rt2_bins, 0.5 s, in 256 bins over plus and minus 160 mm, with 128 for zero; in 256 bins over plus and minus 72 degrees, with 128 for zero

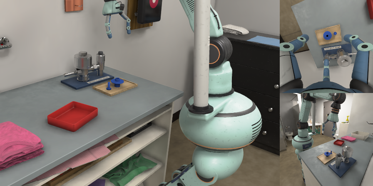R 455 56 283, -25 -3 -97, 69 69 -20, 103, tips 0 -60 147, 51 30 147, -51 30 147. Base. Camera -522 1158 607, 55 -74 -39, -79 -61 7

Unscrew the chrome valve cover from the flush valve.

0 195 151 100 128 116 96 70 128 128 128 128 128 128 128 128 128 128 128 128
